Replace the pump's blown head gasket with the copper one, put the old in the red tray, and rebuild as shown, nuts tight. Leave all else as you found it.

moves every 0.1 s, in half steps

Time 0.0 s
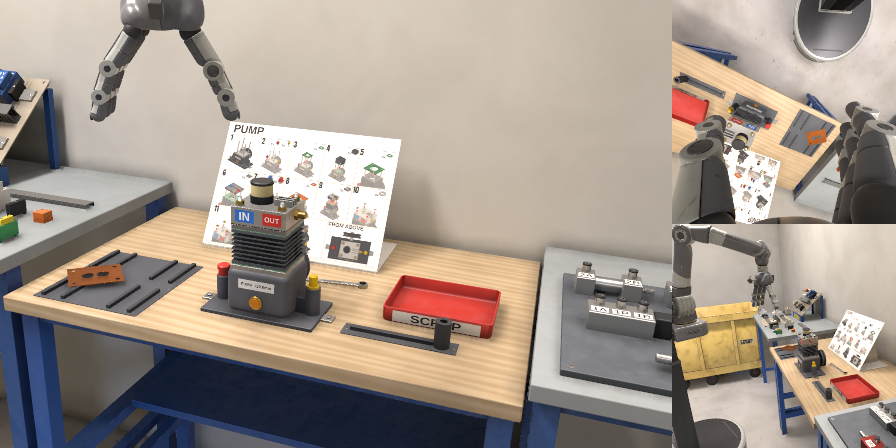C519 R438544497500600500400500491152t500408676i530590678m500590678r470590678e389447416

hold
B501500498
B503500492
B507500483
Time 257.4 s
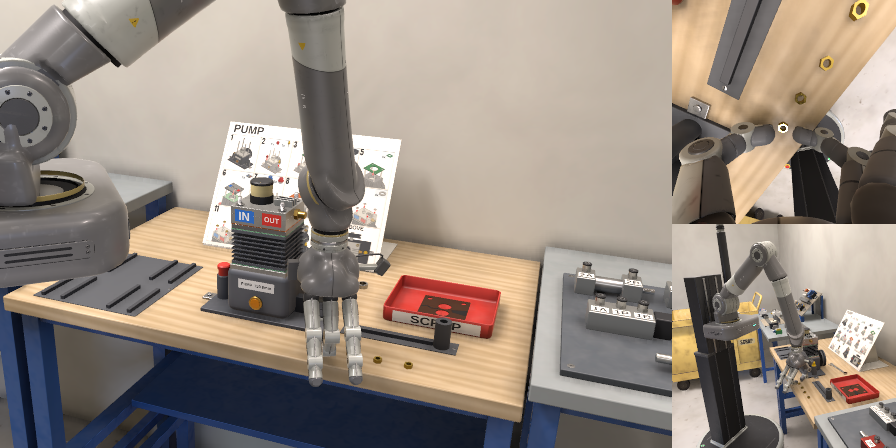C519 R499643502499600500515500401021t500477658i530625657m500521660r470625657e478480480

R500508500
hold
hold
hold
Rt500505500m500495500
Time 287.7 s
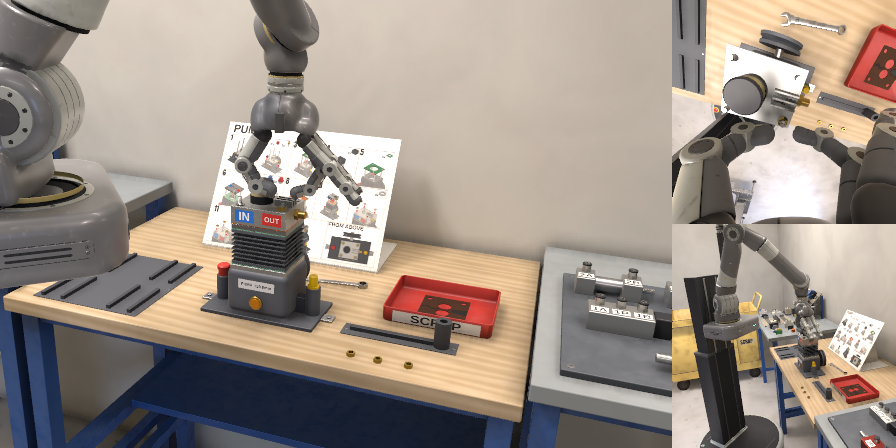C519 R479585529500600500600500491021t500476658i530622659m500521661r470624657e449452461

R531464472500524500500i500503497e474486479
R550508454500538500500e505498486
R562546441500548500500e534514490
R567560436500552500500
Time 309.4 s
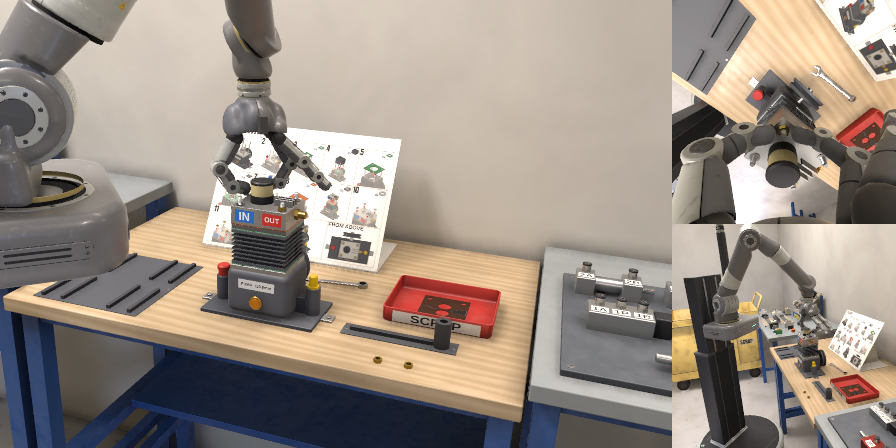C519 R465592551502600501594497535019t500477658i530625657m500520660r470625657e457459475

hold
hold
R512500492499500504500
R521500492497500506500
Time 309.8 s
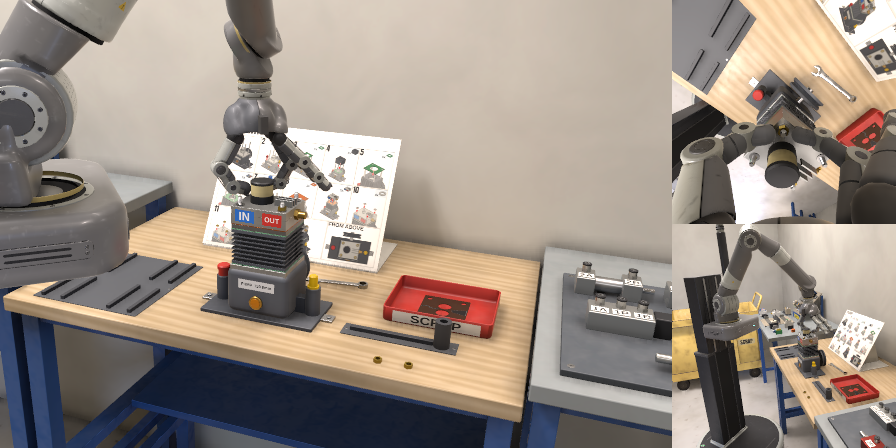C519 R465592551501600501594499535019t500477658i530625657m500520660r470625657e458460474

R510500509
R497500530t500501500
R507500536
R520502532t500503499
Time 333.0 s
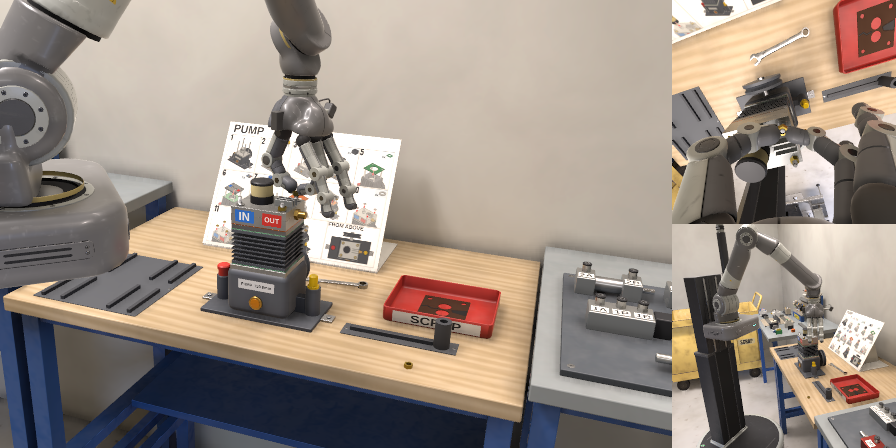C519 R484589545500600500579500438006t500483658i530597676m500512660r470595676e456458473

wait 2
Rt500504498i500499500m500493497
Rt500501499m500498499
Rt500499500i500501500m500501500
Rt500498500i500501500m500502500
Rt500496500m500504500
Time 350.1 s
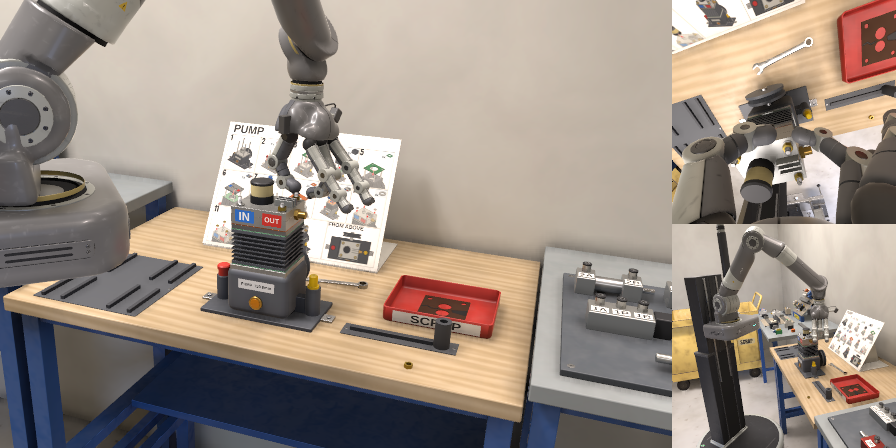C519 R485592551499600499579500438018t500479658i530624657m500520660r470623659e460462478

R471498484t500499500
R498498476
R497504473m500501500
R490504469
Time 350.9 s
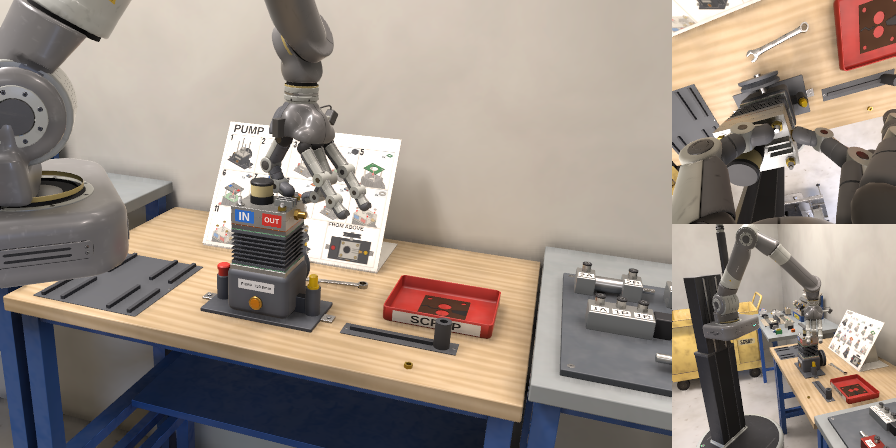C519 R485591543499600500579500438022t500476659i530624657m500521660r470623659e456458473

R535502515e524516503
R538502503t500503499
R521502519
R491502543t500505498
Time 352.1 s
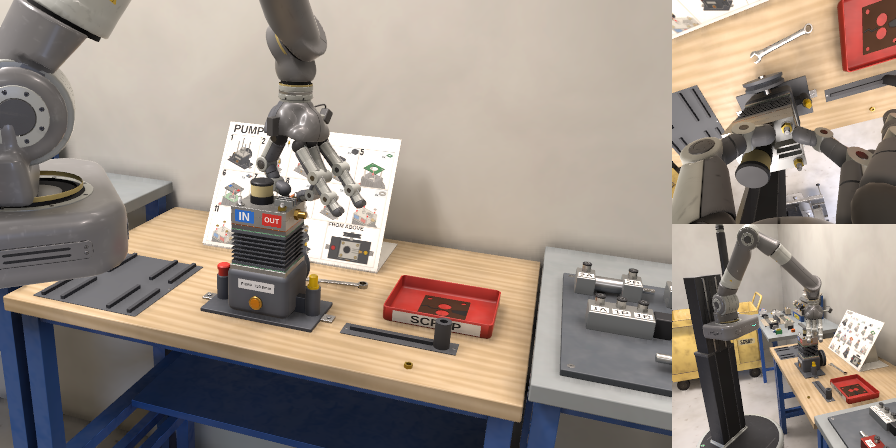C519 R483592545501600499579499438019t500478657i530624657m500520660r470623658e456459475

R513502501
R504500501499500499500
hold
hold
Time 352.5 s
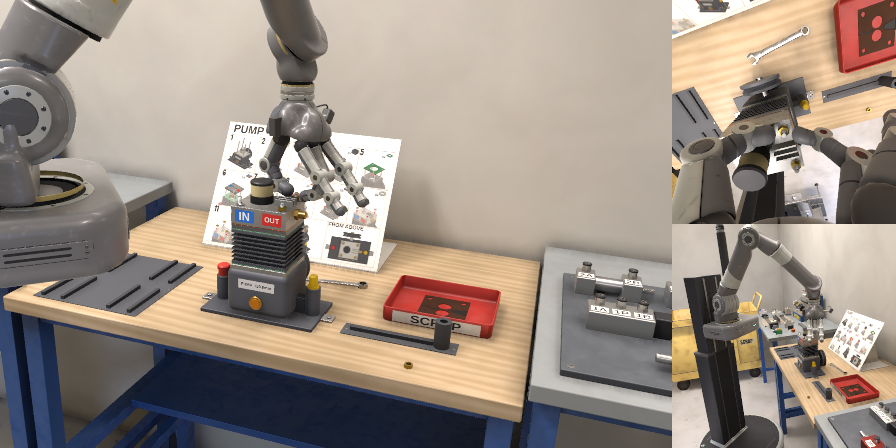C519 R484592545502600498579498438019t500478657i530624657m500520660r470623658e456459476

hold
hold
R502500483503500503500
R506500473503500506500
R512498492
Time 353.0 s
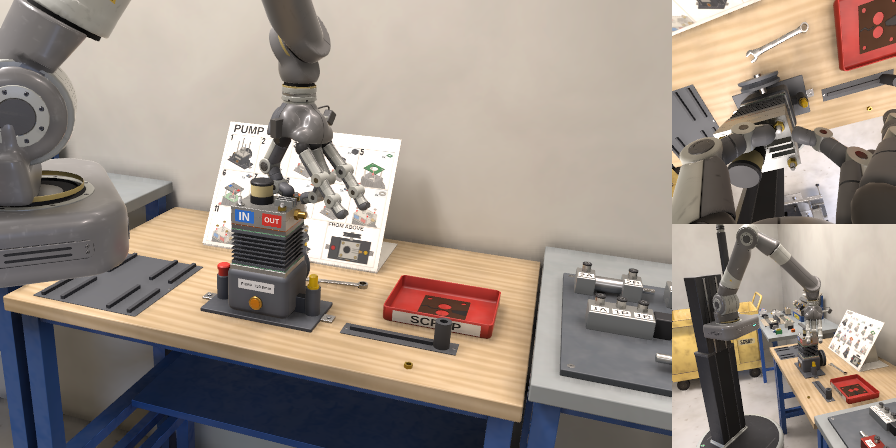C519 R484592542500600500579500438021t500476658i530624657m500520660r470623658e456458473

R521500519t500502500e520514505
R536502517
R538502503t500504500
R519500518t500505498
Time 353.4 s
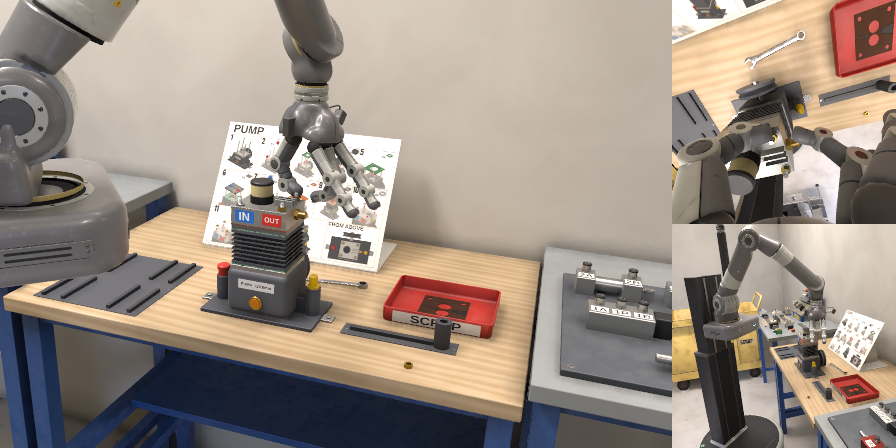C519 R489592545499600500579501439024t500473660i530624657m500520660r470623658e460461474

R493502543t500507497
R463502537t500503499
R449500508t500501500
R470498483t500499500
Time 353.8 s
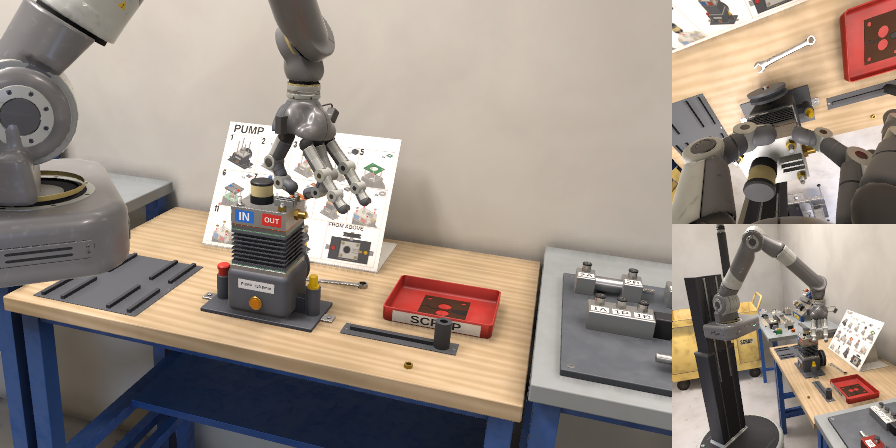C519 R483592551499600499579500438018t500479658i530624657m500520660r470623658e458461478

R498498476
R497502473
R490502469
R497500465
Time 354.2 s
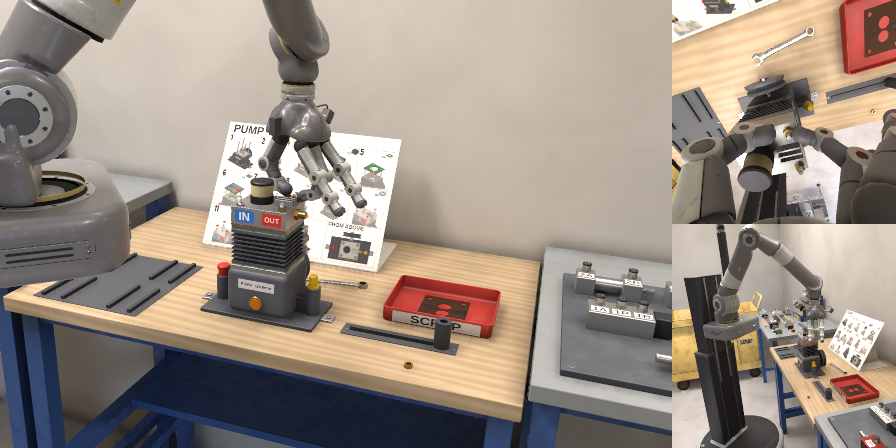C519 R482592546499600500579500438020t500478658i530624657m500521661r470623658e456459475

R516500468e503496476
R525502493
R525500520
R536500517t500503499
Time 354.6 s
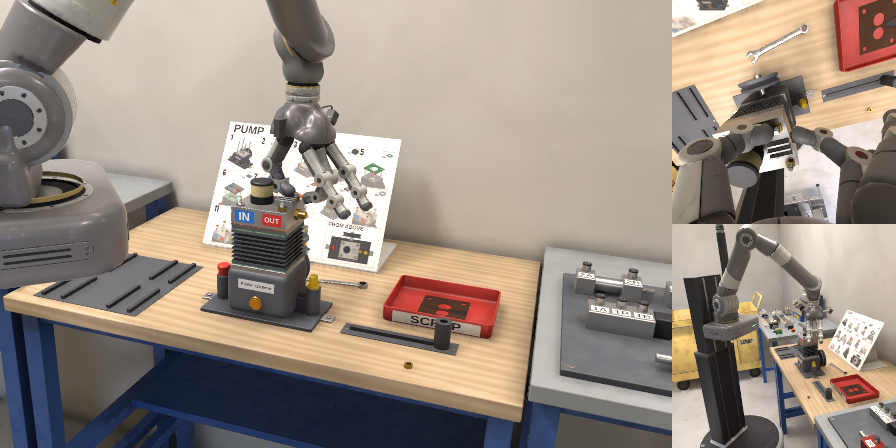C519 R485591544499600500579501439022t500475658i530624657m500520660r470623658e458460473

R540502504
R521500519t500506498
R492500541
R462500536t500502499
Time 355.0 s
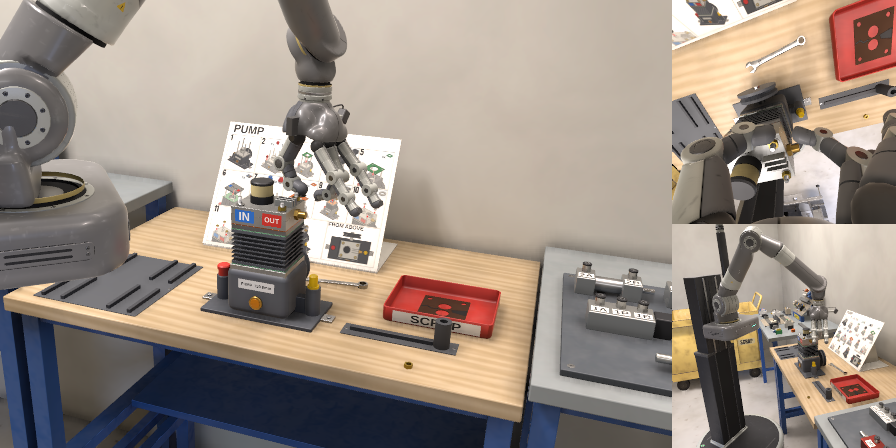C519 R489592549499600500579501438019t500478658i530624657m500520660r470623658e460462477

R449500508
R471498484t500499500
R496498478
R496504475
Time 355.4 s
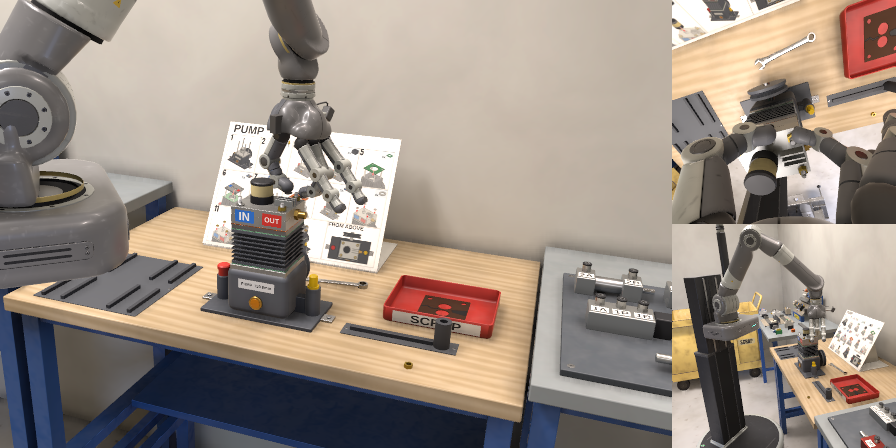C519 R483591549500600500579500439018t500478658i530624657m500519660r470623658e457460476

R490502472
R495498473m500501500
R511494488501496499500e506498487
R514496499500466500500
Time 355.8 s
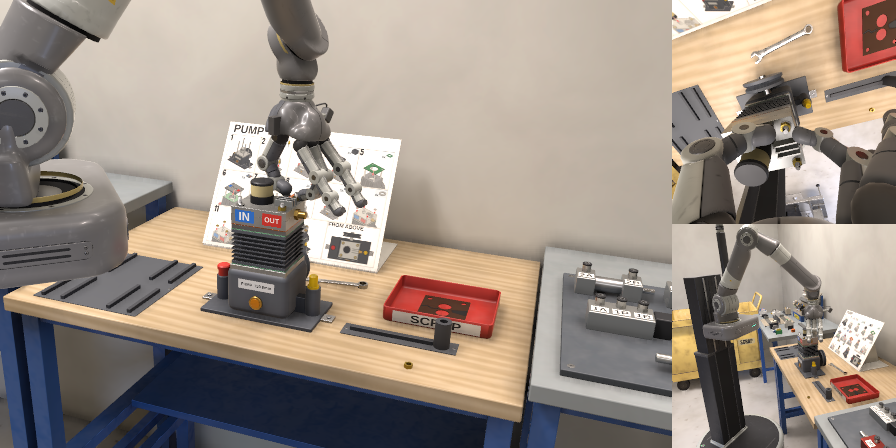C519 R483591545500600500580500440019t500478658i530624657m500520660r470623658e456459474

R506498500500440500500
R501500499500456500500
R500500500
hold
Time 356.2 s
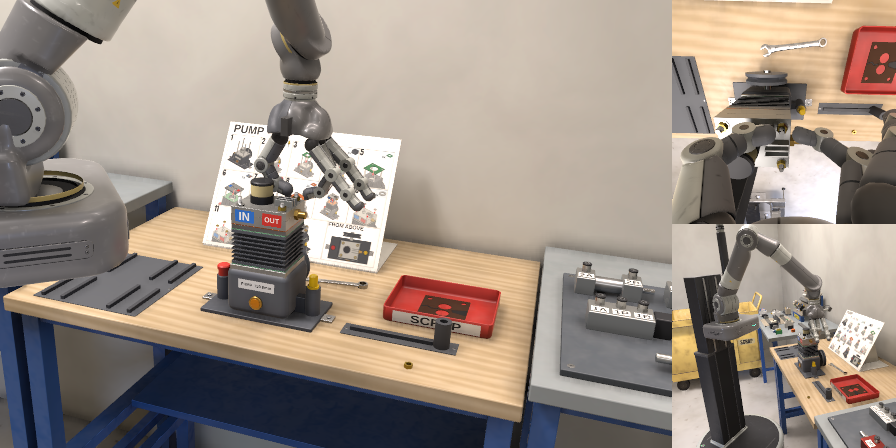C519 R484591545500600500594500466020t500478658i530624657m500520660r470623658e459460472

hold
hold
hold
hold
hold
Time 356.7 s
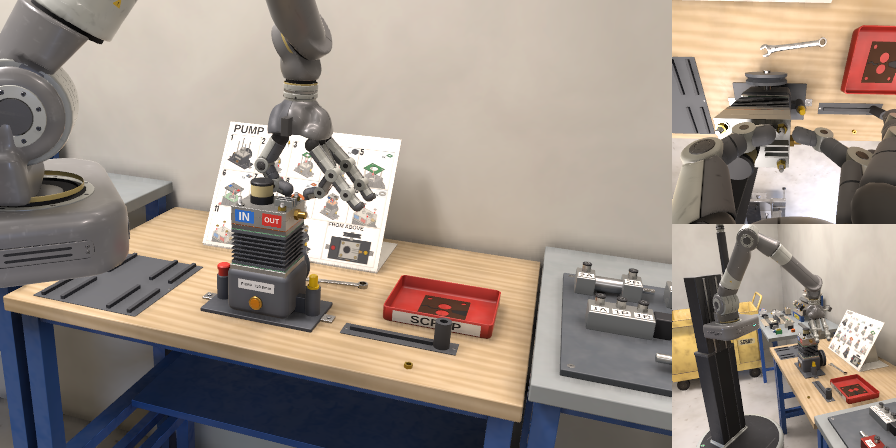C519 R484591545500600500594500465020t500478658i530624657m500520660r470623658e459460472

Rt500505500m500495500r500502498
hold
Rm500495500
Rt500504500m500495500r500502498
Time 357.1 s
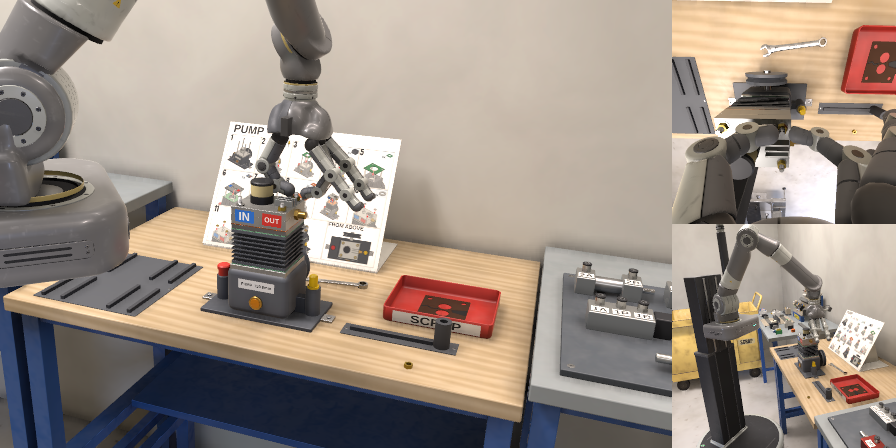C519 R484591545500600500594500465011t500481658i530624657m500515660r470622659e459460472

Rt500498500m500495500
Rm500495500
Rm500495500
Rt500501499m500499499
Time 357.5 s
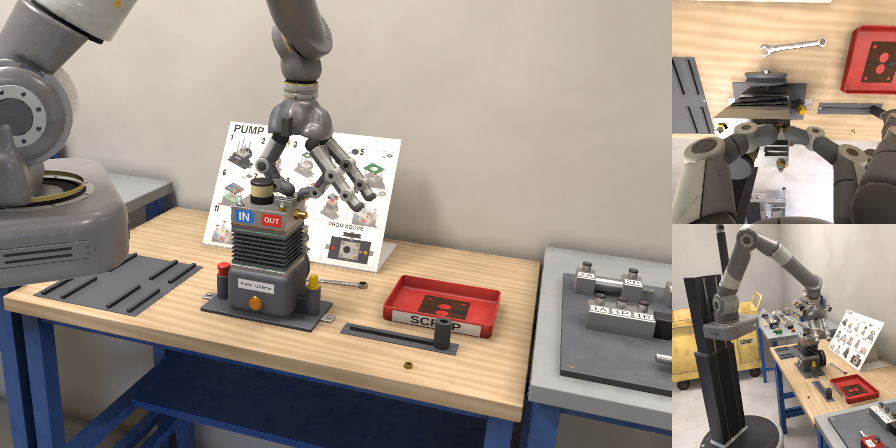C519 R484591545500600500594500465008t500480658i530624657m500511661r470622660e459460472

Rt500506497i500497503m500493495r500501499
Rt500513493i500495505m500483488r500498502
Rt500519489i500493506m500473480r500495504
Rt500520487i500492506m500470477r500493506
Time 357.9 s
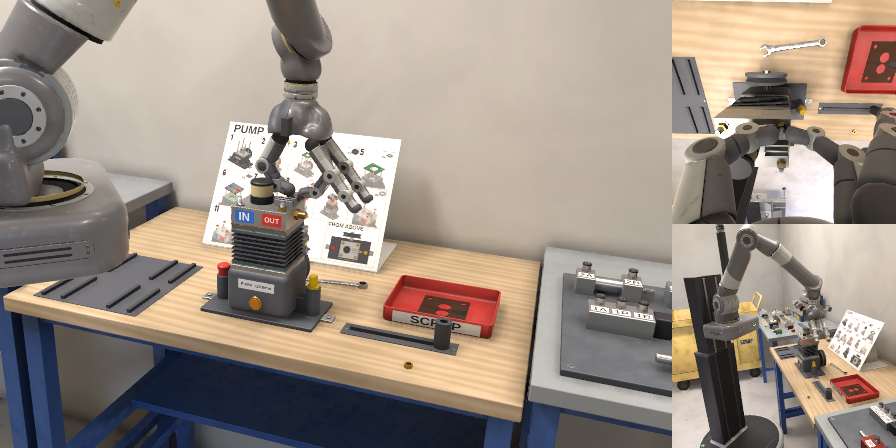C519 R484591545500600500594500465007t500482658i530618662m500512660r470617664e459460472

R500500500500508500500t500521487i500492506r500492506
R500500500500522500500i500492506m500469476r500494504
R499500501500532500500i500492505r500496503
R499500499500536500500i500492505r500495503
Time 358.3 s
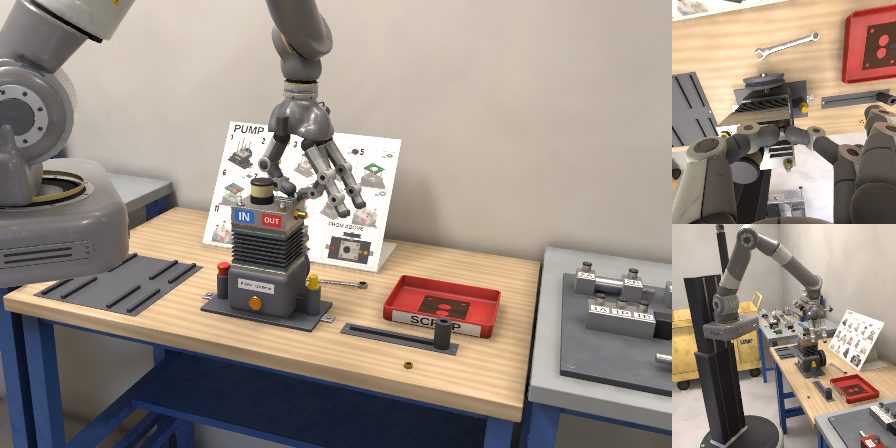C519 R484591545499600500586501448006t500483658i530608670m500512661r470610669e458459473

R499500499500538500500i500492505
R499500499500538500500i500492505m500469476
R499500501500536500500r500496502e494498503
R499500501500536500500
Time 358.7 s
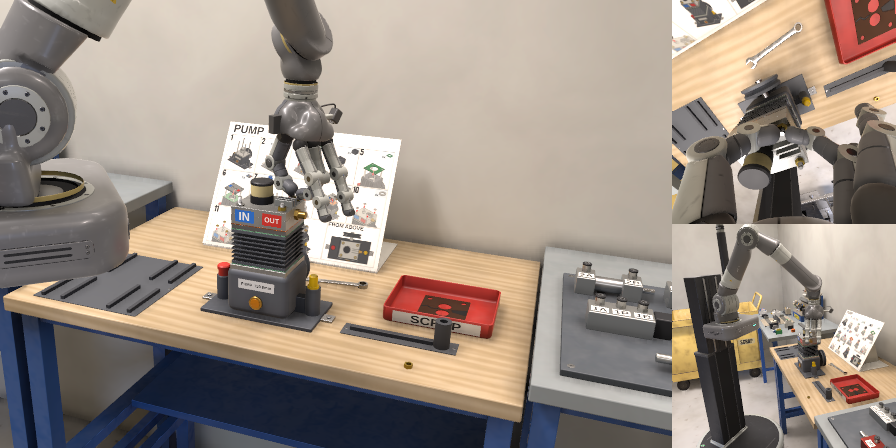C519 R484591544499600500567501426005t500483658i530600675m500511660r470604672e456458474

R500500500500536500500i500499500r500496502
R499500501499536499500r500496502
R499500501499528499500i500499500r500496502
R499500501500514500500i500497501r500496502
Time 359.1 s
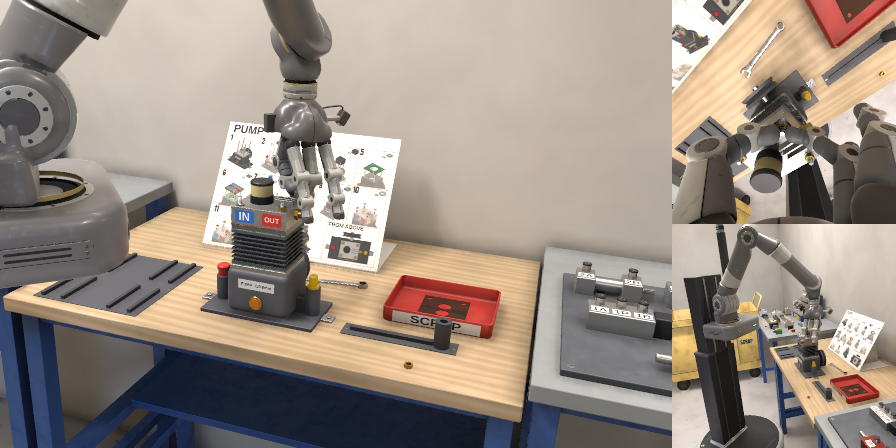C519 R484591544500600500549500413005t500483658i530598675m500511660r470599674e454458476

hold
Ri500497501r500497501
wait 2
Rt500510494m500483490
Rt500501500i500501500m500499500r500501500
Rt500498500m500501500
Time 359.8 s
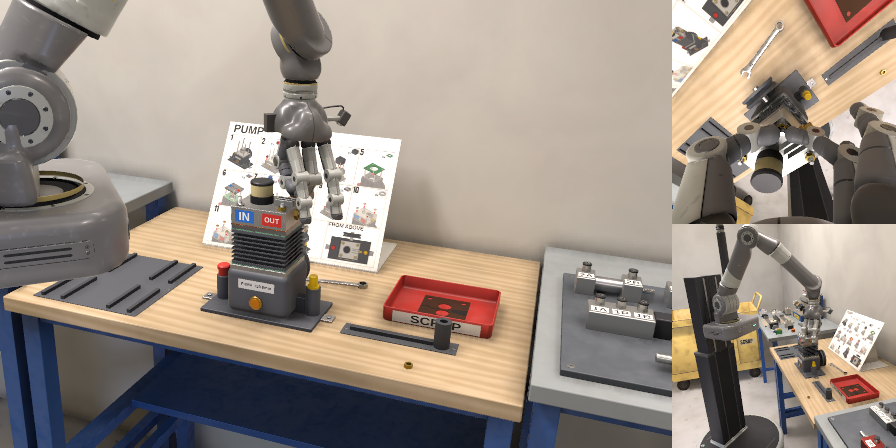C519 R484591544500600500548500412005t500483658i530595676m500511661r470596676e453457476

Rt500497500m500503500
Rt500495500m500504500
Ri500508496m500506500r500508496
R501500499t500499500i500517490r500516491
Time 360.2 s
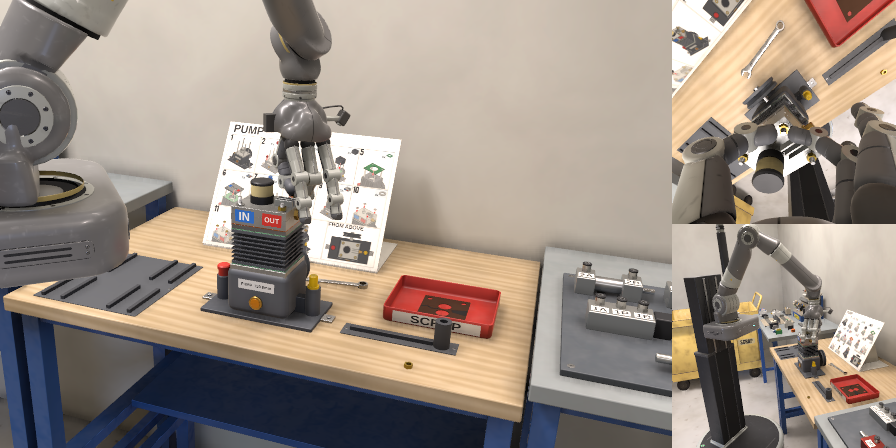C519 R484591545500600500548500412013t500479658i530598675m500516661r470599675e453458476

Ri500517490r500520487
Ri500516489r500517488
Ri500513490m500500499
R500500500500478500500i500510492r500507494
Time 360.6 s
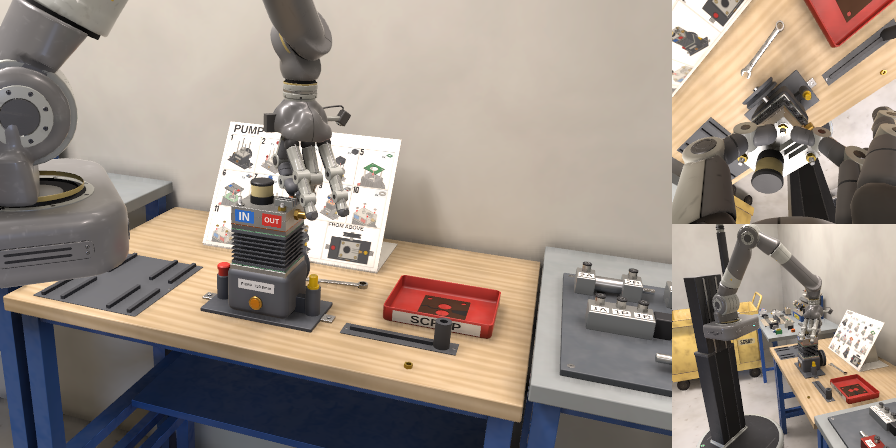C519 R484591545500600500548500412016t500479658i530618662m500518660r470620661e454458476

R500500500500440500500
R500500500500416500500r500503497e523508481
R501500499500410500500i500501499
R501500499501430501500
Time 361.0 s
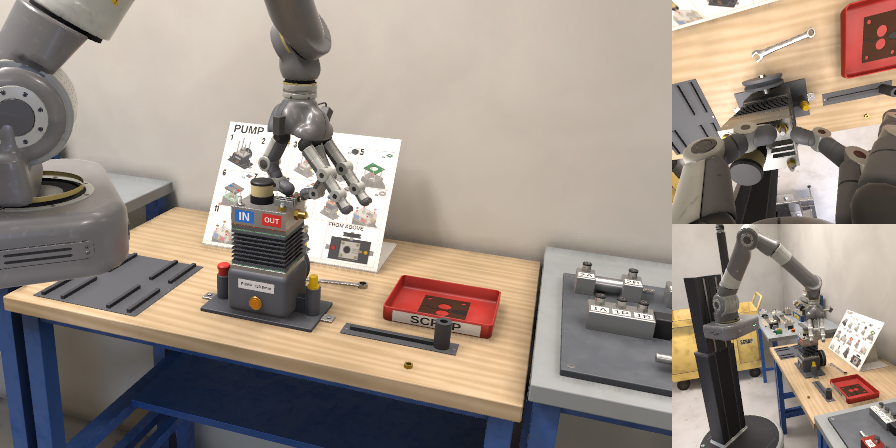C519 R484591544500600500588500452016t500479658i530624657m500518660r470624657e458459473

R499500501501468501500
R499500501
R500500500500500500500t500501499
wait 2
Rt500505500m500495500
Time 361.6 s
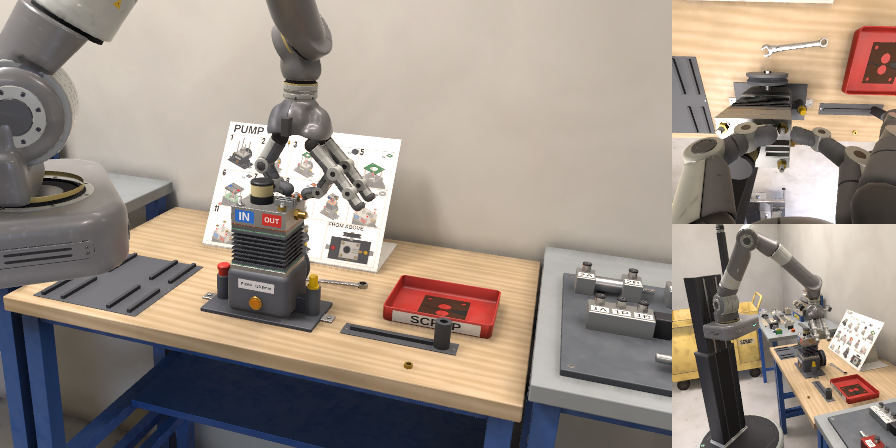C519 R484591545499600500594501466015t500480658i530625657m500518660r470625657e459460472

hold
Rm500495500
Rt500499500m500495500
Rt500500499m500499500
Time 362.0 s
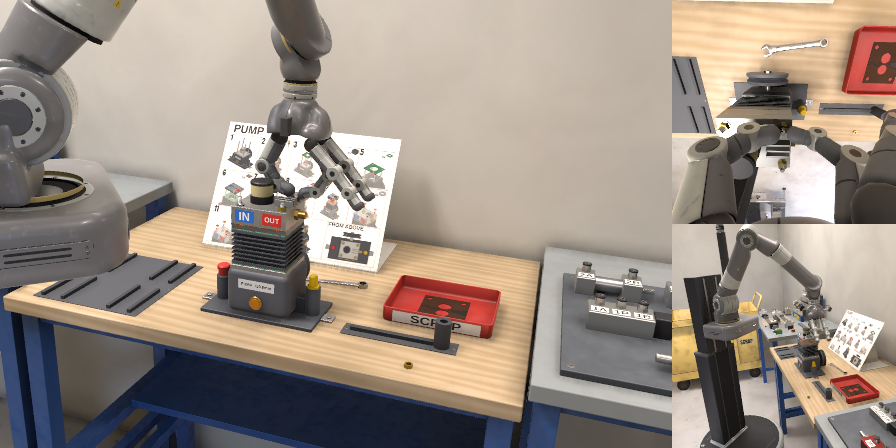C519 R484591545499600500594501466007t500483658i530625657m500513660r470625657e459460472

Rt500507495i500497503m500489493r500497503
R500500500t500515491i500493506m500479485r500493506
Rt500520487i500493506m500471478r500493506
R500500500500508500500i500492506r500492506
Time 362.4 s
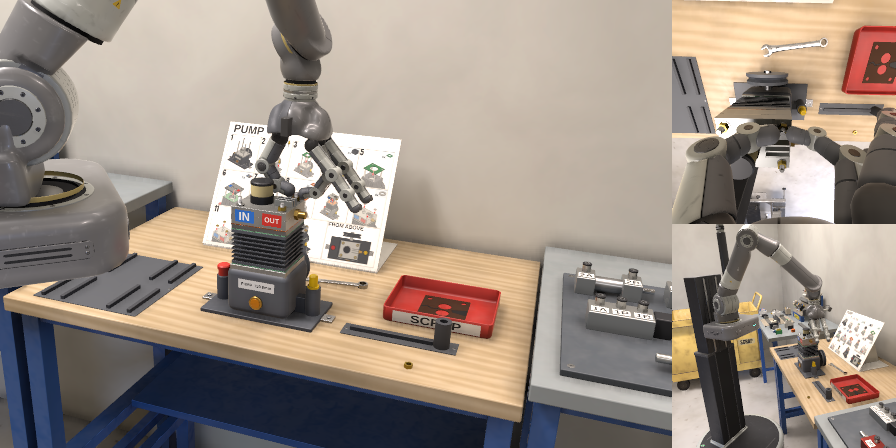C519 R484591545499600500594501466007t500483658i530619662m500513660r470619662e459460472

R500500500500522500500t500521487i500492506m500469478r500492506
R500500500500532500500i500492506m500469477r500492506
R501500499499534499500i500492505r500492505
R501500499499534499500i500492505r500492505
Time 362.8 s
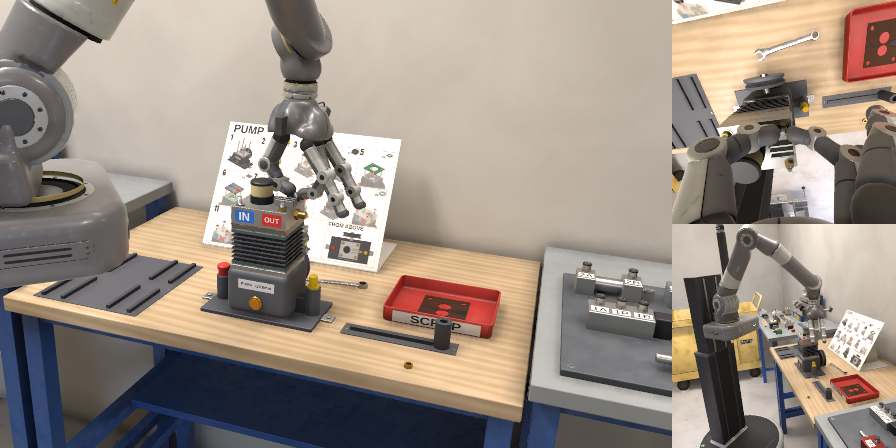C519 R484591545499600500585500447007t500483659i530610669m500513661r470610669e457459473

R500500500500536500500i500493504r500492505
R500500500500536500500i500492504r500492505
R500500500500534500500e497498503
R500500500500526500500i500494503r500497501
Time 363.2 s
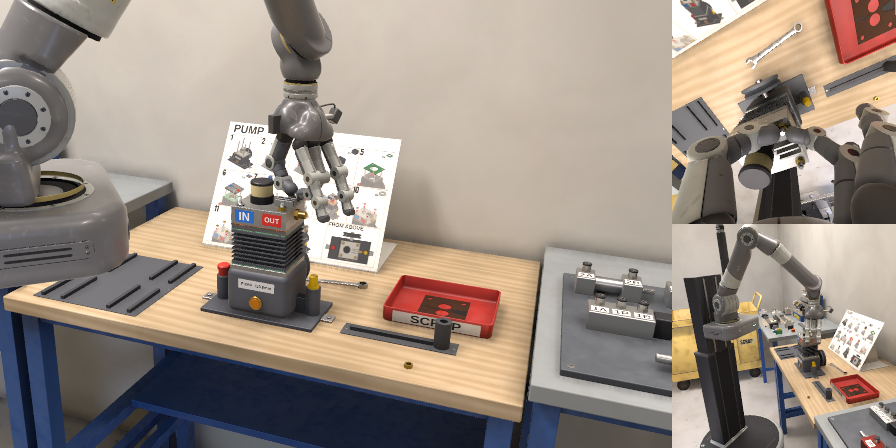C519 R484591545499600500567500426006t500483659i530600674m500513661r470600674e455458474

R500500500500512500500i500494503
Rr500499500
Rr500497501
hold
Rr500497501
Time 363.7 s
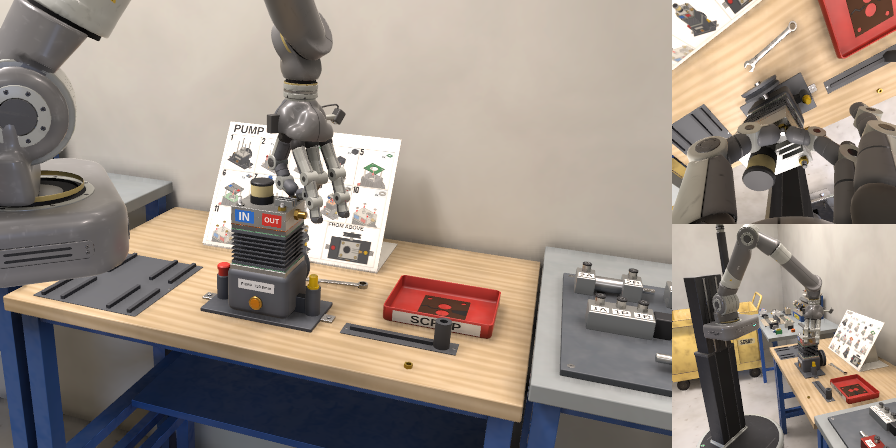C519 R484591545499600500563501423006t500483659i530595677m500512661r470595676e455458475

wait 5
R500502500
hold
hold
Rt500511493m500483490
Rt500500499m500499500
Rt500498500m500501500
Rt500497500m500503500
Rt500496500m500505500
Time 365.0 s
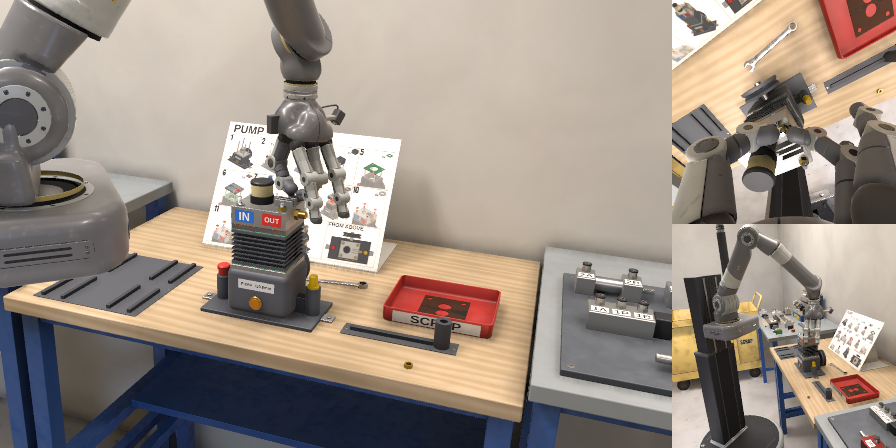C519 R484591545499600500563500423009t500481659i530595677m500514661r470595676e455458475

Rt500493500i500509496m500508500r500509496
Rt500495500i500517491r500516491
Ri500517490r500517490
Rt500500499i500514490r500516489
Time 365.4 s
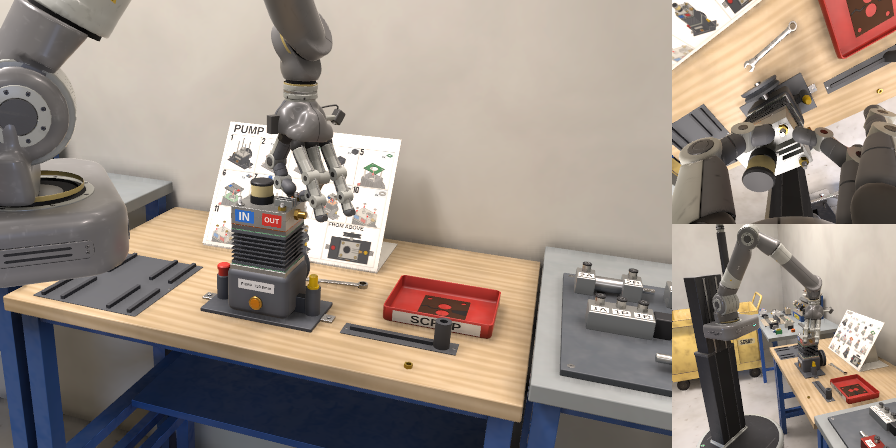C519 R484591545499600500563500423021t500476658i530611668m500521661r470611667e455458475

Ri500512491r500513491
R499490499i500511491r500510493
R499476499r500506495
R504460496i500504496r500503497
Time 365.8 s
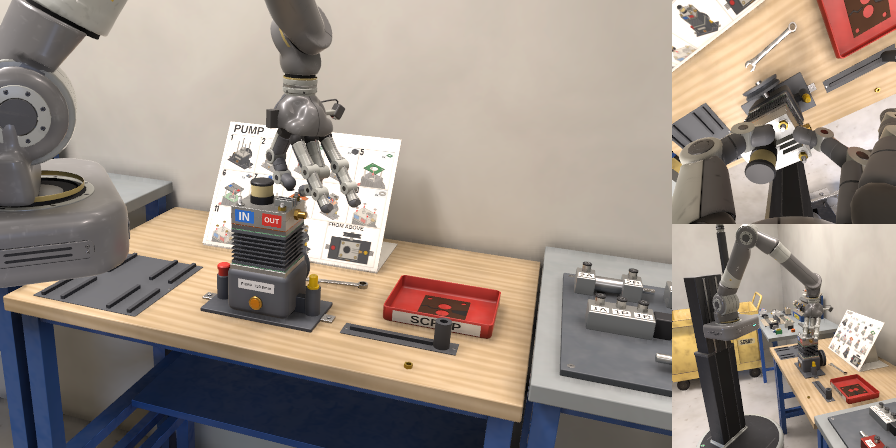C519 R484587545499600500564500423021t500477658i530623658m500521661r470622659e454457474

R514446488500504500500i500502498r500502498
R530466470500508500500r500503497
R546508450500512500500
R560542438500516500500r500505496
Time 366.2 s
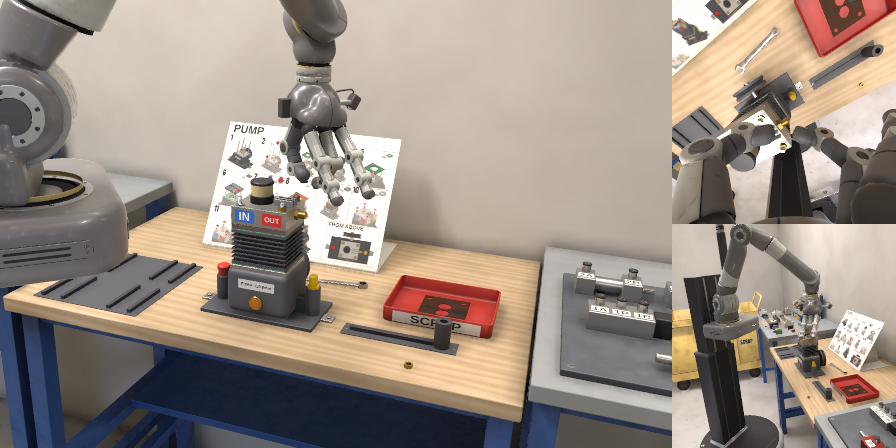C519 R491584536500600500558500418021t500477658i530624657m500521661r470621661e451454469

R562554435499518501500r500503497e539518481
R559554435500518500500r500503497e542522481
R559554435500516500500e539522484
R559552435499516499500e540524485
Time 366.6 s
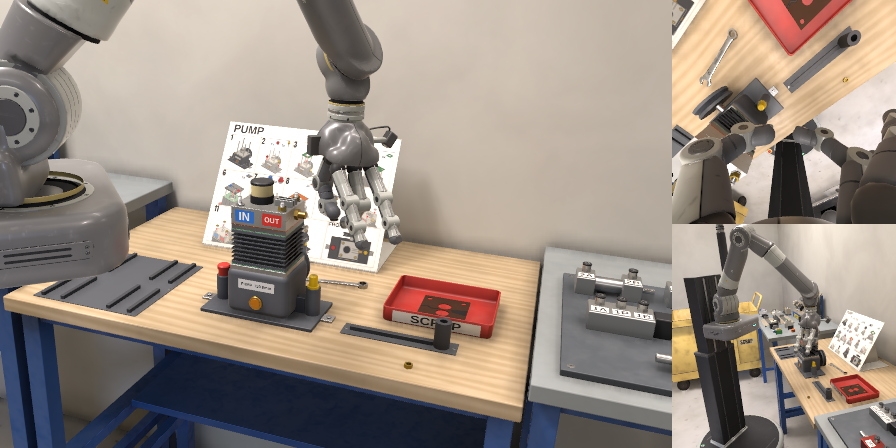C519 R505597521499600500546501411021t500477658i530624657m500521661r470624657e460459465

R561552436500516497500
R561554436501516499500
R559554435500516500500
R558554437499518499500
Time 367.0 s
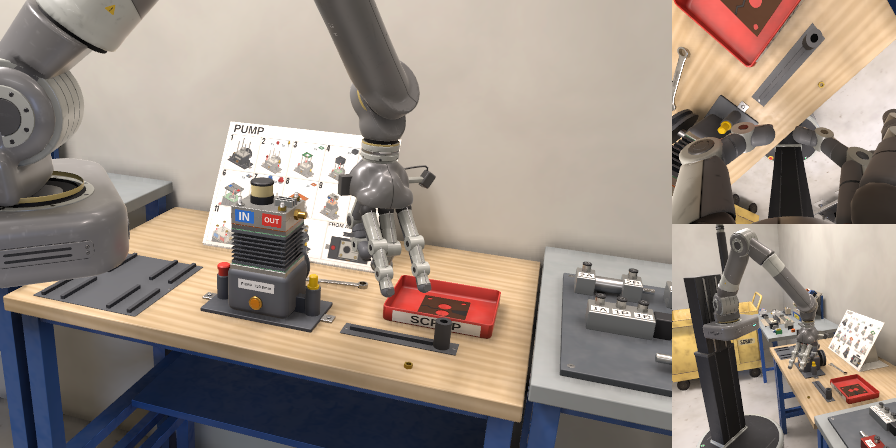C519 R518609507499600500534501406021t500477658i530624657m500521661r470624657e470466461

R558554439499518499500
R555560442499516499500
R550570445500518497500e547548484
R538574459501518499500
